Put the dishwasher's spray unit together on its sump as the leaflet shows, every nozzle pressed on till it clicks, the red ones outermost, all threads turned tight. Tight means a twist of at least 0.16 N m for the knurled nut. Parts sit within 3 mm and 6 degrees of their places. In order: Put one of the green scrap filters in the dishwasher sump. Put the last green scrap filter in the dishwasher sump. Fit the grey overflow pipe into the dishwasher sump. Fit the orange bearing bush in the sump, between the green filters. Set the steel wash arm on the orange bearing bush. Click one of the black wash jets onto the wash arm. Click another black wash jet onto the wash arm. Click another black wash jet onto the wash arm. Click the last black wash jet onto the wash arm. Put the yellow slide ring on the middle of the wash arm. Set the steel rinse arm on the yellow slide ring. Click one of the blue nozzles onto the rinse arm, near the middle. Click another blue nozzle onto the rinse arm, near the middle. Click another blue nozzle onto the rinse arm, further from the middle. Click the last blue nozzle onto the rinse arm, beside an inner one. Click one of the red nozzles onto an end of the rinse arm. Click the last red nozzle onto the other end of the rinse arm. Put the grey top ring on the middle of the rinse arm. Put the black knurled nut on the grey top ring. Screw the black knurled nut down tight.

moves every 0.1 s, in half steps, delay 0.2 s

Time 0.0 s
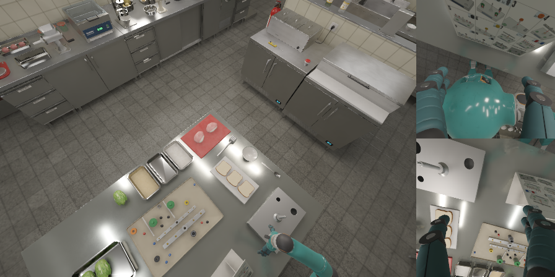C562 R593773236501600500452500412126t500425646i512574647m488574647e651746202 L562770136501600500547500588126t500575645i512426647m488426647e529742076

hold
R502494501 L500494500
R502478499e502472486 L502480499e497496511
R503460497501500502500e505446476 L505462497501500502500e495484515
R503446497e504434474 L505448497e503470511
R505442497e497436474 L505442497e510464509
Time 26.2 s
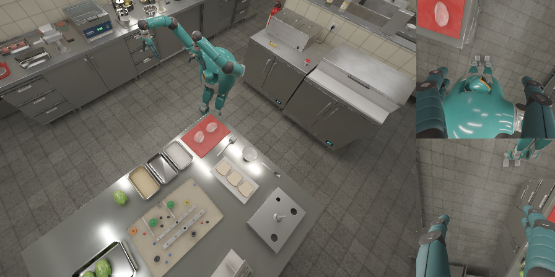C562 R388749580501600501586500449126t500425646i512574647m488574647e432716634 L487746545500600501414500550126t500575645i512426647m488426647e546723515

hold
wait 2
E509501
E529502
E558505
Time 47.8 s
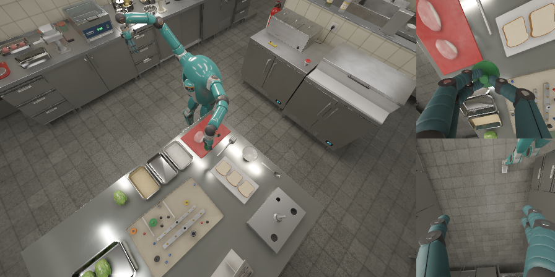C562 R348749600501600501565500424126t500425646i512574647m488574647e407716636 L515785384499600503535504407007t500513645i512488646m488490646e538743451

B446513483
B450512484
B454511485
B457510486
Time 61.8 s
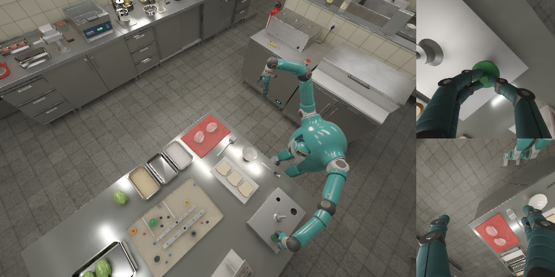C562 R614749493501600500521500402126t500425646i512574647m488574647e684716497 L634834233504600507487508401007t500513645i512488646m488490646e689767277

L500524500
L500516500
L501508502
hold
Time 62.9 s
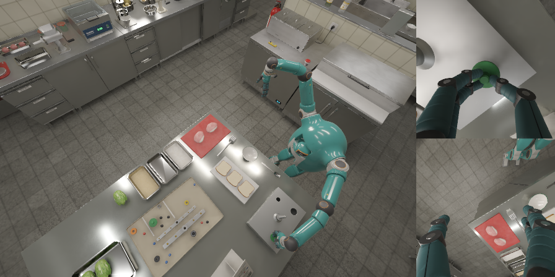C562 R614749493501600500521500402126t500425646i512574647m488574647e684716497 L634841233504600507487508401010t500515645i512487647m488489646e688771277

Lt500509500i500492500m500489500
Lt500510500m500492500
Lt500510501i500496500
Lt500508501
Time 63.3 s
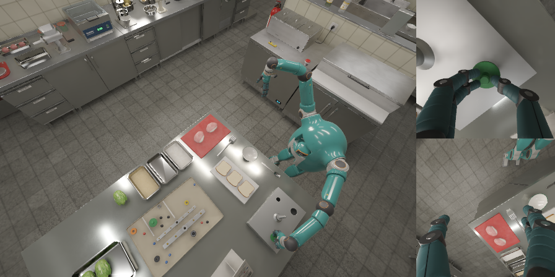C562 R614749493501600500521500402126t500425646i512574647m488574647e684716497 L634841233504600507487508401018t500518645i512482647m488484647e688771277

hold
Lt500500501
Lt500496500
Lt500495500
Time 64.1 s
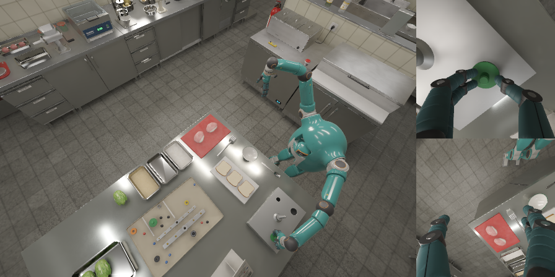C562 R614749493501600500521500402126t500425646i512574647m488574647e684716497 L634841233504600507487508401029t500524646i512478647m488478647e688771277

L500460500t500499499
L500446500
L501438502t500501500
L504434502
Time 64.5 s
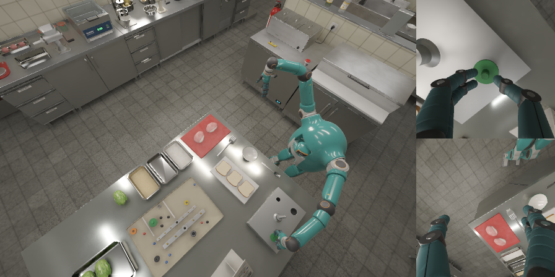C562 R614749493501600500521500402126t500425646i512574647m488574647e684716497 L634835233504600507487508401026t500522645i512478647m488478647e689769277

L504430502
L504436502
L504462502
L501488502
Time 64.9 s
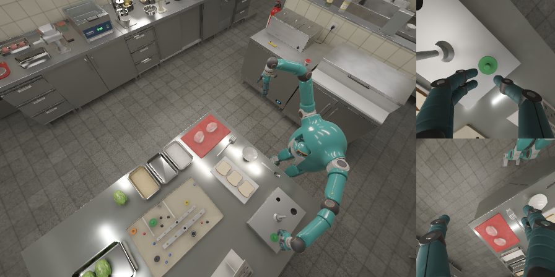C562 R614749493501600500521500402126t500425646i512574647m488574647e684716497 L635820234504600507487508401027t500523645i512478647m488478647e690762277

hold
hold
L500500500
B501498500
B502496500
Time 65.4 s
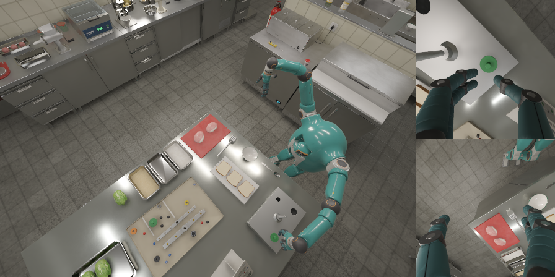C562 R614749493501600500521500402126t500425646i512574647m488574647e684716497 L635817234504600507487508401027t500523645i512478647m488478647e690759277

B503494500
B504493500
B505491501
B507489501
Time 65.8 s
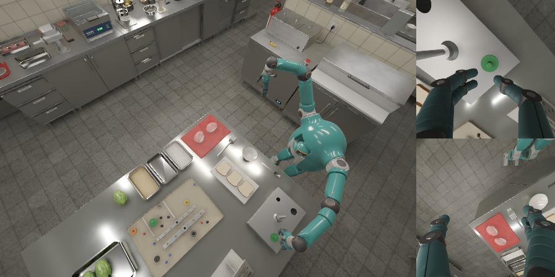C562 R613749494501600500521500402126t500425646i512574647m488574647e683716498 L634817235504600507487508401027t500523645i512478647m488478647e689759279

B508487501
B508485500
B509483500
B510482501
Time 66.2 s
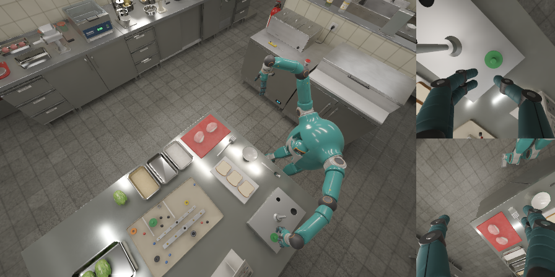C562 R610749497501600500521500402126t500425646i512574647m488574647e679716502 L631817238504600507487508401027t500523645i512478647m488478647e685759282

B511480501
B512479501
B513477501
B514475501
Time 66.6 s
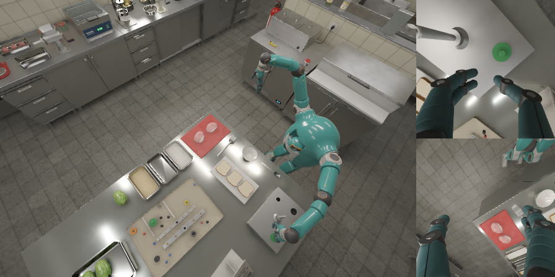C562 R603749504501600500522500402126t500425646i512574647m488574647e673716509 L625817245504600507487508401027t500523645i512478647m488478647e680759289

B515474501
B516473501
B516471501
B517470502
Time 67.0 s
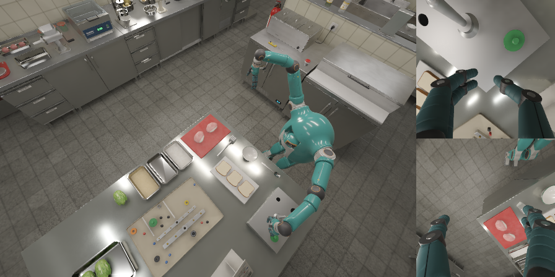C562 R595749513501600500522500402126t500425646i512574647m488574647e664716518 L617817254504600507488508401027t500523645i512478647m488478647e672759298

B518469502
B519467501
B519466501
B520465502
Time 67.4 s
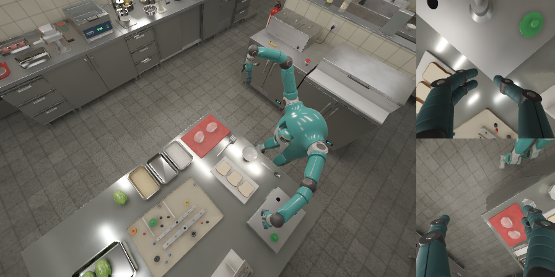C562 R584749523501600500522500403126t500425646i512574647m488574647e654716528 L608817264504600507488508401027t500523645i512478647m488478647e663759309

B520464502
B520463502
B521463501
B522462501
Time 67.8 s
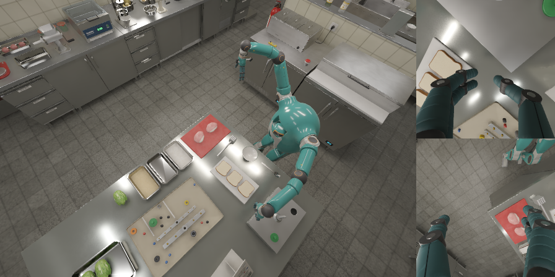C562 R572749536501600500523500403126t500425646i512574647m488574647e642716541 L597817277504600507489508401027t500523645i512478647m488478647e651759321

B522461502
B522460502
B523460502
B523460502
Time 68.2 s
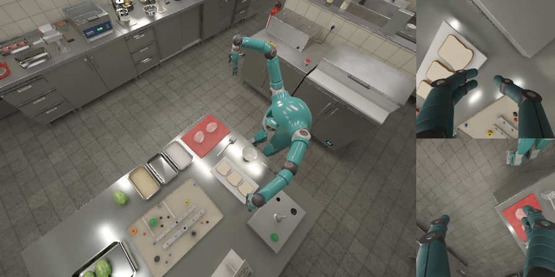C562 R559749549501600500523500403126t500425646i512574647m488574647e628716555 L585817290504600507489508401027t500523645i512478647m488478647e639759335

B523460502
B523459501
B523459501
B523459502
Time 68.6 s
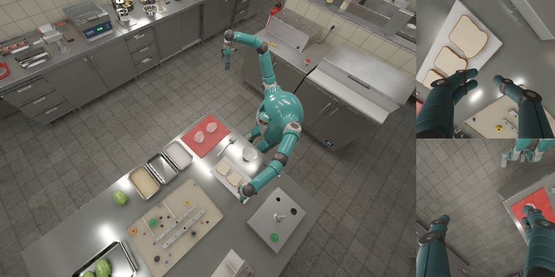C562 R544749563501600500524500403126t500425646i512574647m488574647e614716569 L572817304504600507490508401027t500523645i512478647m488478647e626759349

B523459502
B523459502
B523459502
B523460502
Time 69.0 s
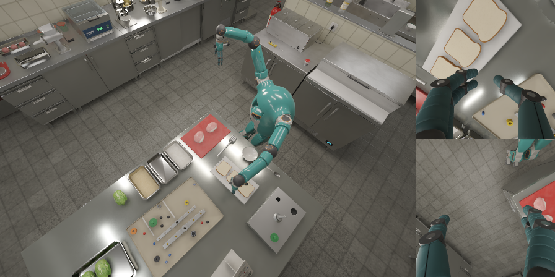C562 R530749577501600500524500403126t500425646i512574647m488574647e599716584 L559817319504600507490508401027t500523645i512478647m488478647e613759364

B523460502
B523460502
B522461502
B522462501
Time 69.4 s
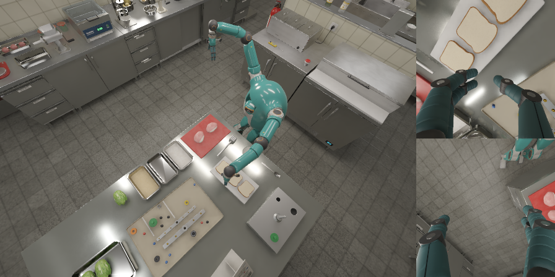C562 R516749591501600500525500403126t500425646i512574647m488574647e585716598 L546817333504600507491508401027t500523645i512478647m488478647e599759379

B521462501
B521463502
B520464502
B520465501
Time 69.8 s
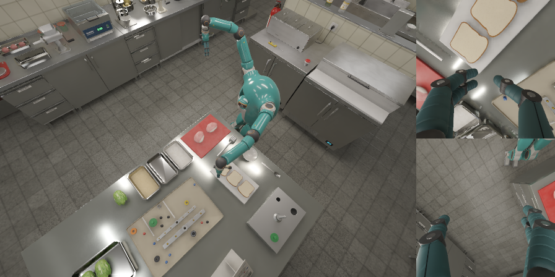C562 R502749604501600500525500403126t500425646i512574647m488574647e571716612 L533817346504600508491508401027t500523645i512478647m488478647e586759392

B519466501
B519467502
B518469502
B517470501
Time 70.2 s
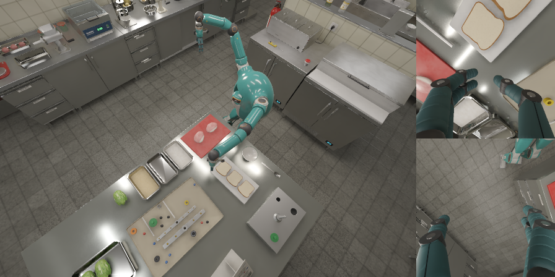C562 R489749617501600500526500403126t500425646i512574647m488574647e558716624 L522817359504600507491508401027t500523645i512478647m488478647e575759405

B516471501
B516472501
B515473501
B514475501
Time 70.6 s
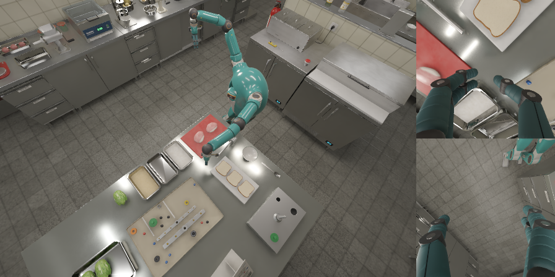C562 R478749627501600500526500403126t500425646i512574647m488574647e547716634 L512817369504600508492508401027t500523645i512478647m488478647e564759415

B513477501
B512478501
B512480501
B511481501
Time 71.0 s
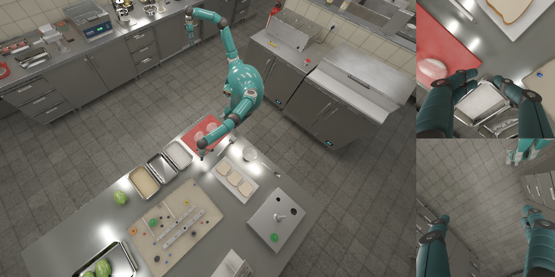C562 R469750636501600500527500404126t500425646i512574647m488574647e538716643 L503817378504600507492508401027t500523645i512478647m488478647e556759424

B510483501
B508485501
B507487500
B506489500
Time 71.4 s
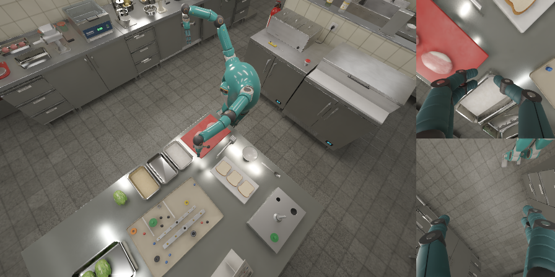C562 R461749642501600500527500404126t500425646i512574647m488574647e531716650 L497817384504600508493508401027t500523645i512478647m488478647e550759431

B506491501
B505492501
B503494500
B502496500
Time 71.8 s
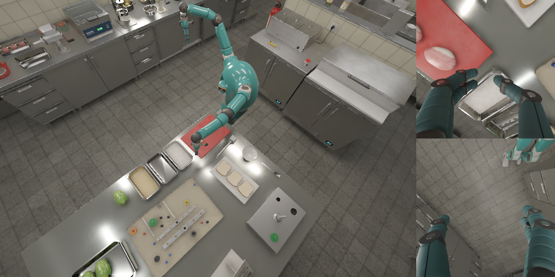C562 R457749646501600500527500404126t500425646i512574647m488574647e527716654 L493817388503600507493508401027t500523645i512478647m488478647e546759435

hold
B503498501
B510494505
B522487510
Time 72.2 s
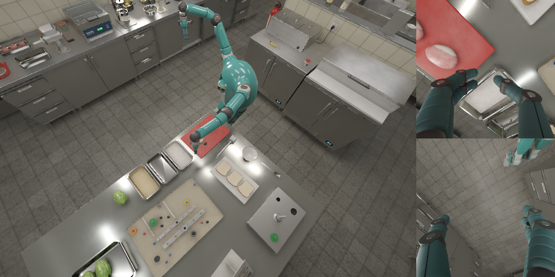C562 R456749647501600500527500404126t500425646i512574647m488574647e525716655 L492817390503600507493508401027t500523645i512478647m488478647e544759436

B534481515
B543476519
B550473523
B554471525
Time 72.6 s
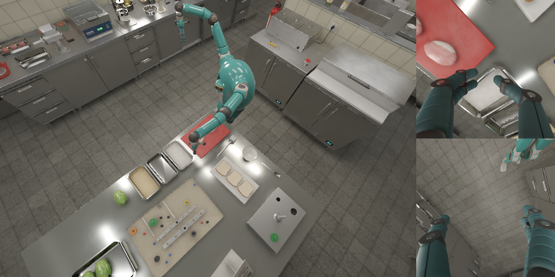C562 R445749646500600500530500404126t500425646i512574647m488574647e513716656 L488817389503600508495508400027t500523645i512478647m488478647e538759437

B555470526
B554470525
B550472523
B544476521
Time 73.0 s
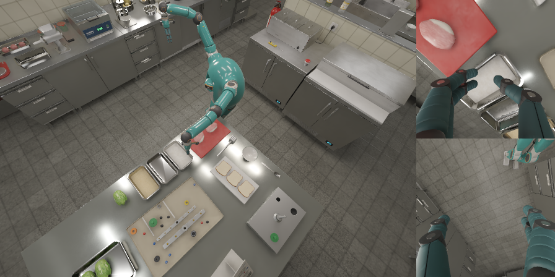C562 R413749641501600500537500407126t500425646i512574647m488574647e481716656 L475817388503600508503508400027t500523645i512478647m488478647e522759440

B536481517
B526486512
B514492507
B505498503
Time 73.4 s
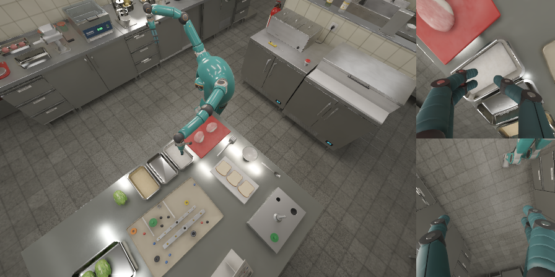C562 R388750636501600500542500409126t500425646i512574647m488574647e454716655 L465817387502600508509508401027t500523645i512478647m488478647e508759442

B504501502
B509501503
B517501506
B524502508
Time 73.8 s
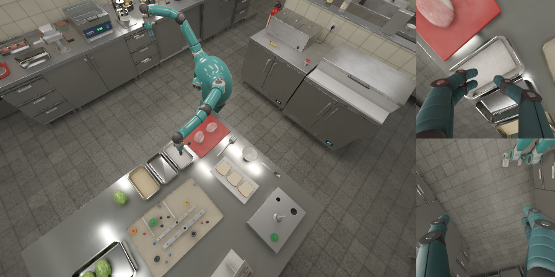C562 R382749633501600500544500410126t500425646i512574647m488574647e448716653 L463817386502600508510508401027t500523645i512478647m488478647e506759441

B530503511
B535503513
B540504515
B545504516
